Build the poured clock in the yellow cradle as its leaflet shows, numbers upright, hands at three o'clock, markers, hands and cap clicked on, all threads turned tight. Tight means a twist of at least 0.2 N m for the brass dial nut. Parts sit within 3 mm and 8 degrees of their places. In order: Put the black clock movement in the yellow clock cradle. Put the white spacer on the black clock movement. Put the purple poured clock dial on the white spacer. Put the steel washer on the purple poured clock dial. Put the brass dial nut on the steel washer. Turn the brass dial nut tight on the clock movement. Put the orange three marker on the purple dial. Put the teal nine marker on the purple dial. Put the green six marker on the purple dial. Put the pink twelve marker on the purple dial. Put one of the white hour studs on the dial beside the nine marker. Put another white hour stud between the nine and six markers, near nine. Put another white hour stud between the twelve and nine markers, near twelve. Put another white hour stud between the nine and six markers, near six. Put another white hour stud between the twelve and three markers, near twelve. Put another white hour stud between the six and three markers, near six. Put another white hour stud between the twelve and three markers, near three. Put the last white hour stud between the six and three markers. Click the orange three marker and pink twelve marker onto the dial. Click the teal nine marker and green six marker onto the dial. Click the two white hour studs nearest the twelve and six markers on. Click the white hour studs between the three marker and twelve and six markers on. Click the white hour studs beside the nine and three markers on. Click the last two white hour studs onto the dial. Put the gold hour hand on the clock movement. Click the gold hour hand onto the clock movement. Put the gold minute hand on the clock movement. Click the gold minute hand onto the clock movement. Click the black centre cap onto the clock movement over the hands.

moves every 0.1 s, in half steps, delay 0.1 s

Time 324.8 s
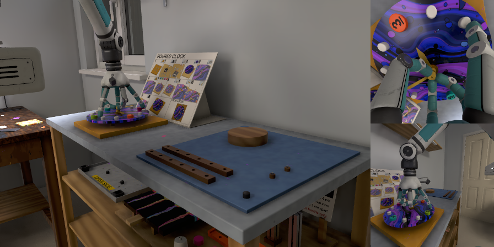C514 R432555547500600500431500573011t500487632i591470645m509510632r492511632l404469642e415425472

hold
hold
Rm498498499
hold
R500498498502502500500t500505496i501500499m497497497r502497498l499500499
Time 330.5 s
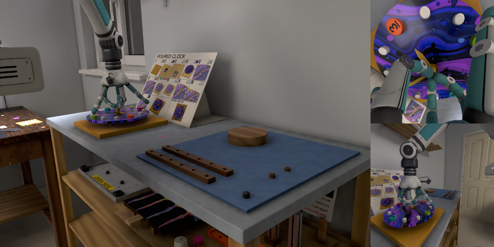C514 R432554547500600500439500579005t500490632i609465633m507508632r493508632l388464630e415425472

R499520496t500506496i498500502m496496496r504495496l505501504
Rt500509494i496501504m494494495r506493495l506502505
Ri495502504m494495496l504502503
Ri495502504m494495496r506494496l502501502
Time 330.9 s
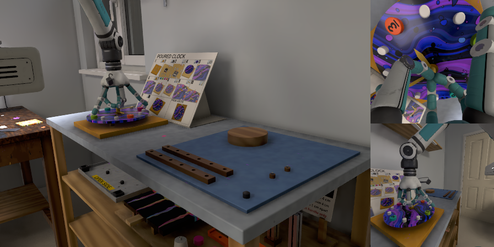C514 R432555547500600500439500579001t500492629i607465634m507505629r494507629l396466637e415425472

R499506496i497501502
R499498494i499500501l500500499
R499492496r504496497
R499488496t500504497i501500500m496497498r503497498
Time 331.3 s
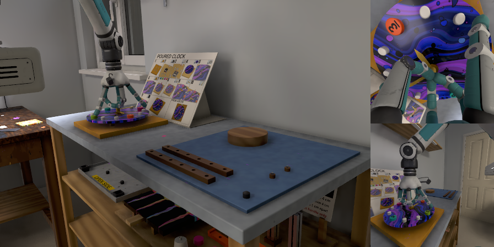C514 R432555547500600500439500579000t500493629i600468640m506505629r495505629l400468640e415425472

Rt500501499m499499499r501499499
Rt500499499m501500499r500500499l496499498
Rm501501499r500501499
Rt500496501i504498497m502504501r499503500l493498495
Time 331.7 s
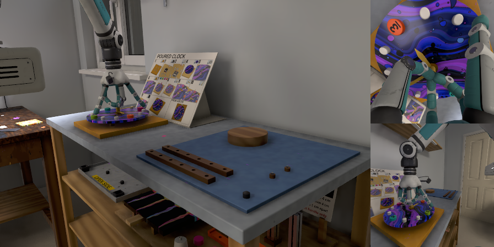C514 R432553547500600500439500579000t500493630i599468640m506504629r494505630l403469642e415424471

Rt500494502i506498496m502506502r498505501l492497494
Ri510496492m502506503r498505502l492497493
Rt500496502r498504502l493497494
Rt500497501i505498496m501503501r498503501l494498494
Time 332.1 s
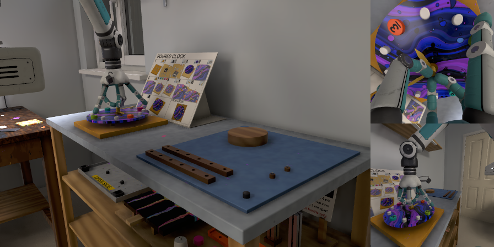C514 R432553547500600500439501579009t500487631i604466637m508510631r492510631l394466636e415424471

R500494498t500495501i504499496m502504501r498504501l493498493
R501490496t500498501i504499496m501502501r499502501l493498494
R503484492t500497500i504499496m502503500r498503500l495498495
R509480483t500498500r498502500l497499498
